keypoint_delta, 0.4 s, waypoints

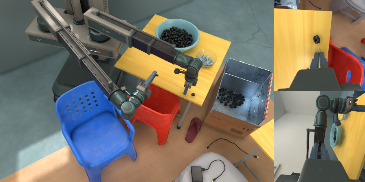R 99 890 684, 52 0 85, 1 100 0, 8. L 305 1129 739, 0 100 0, -36 0 -93, 4. Camera 1693, 1 84 55, 100 -2 0

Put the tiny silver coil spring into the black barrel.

R501496499498508502497492502 L500496500499501495502501503
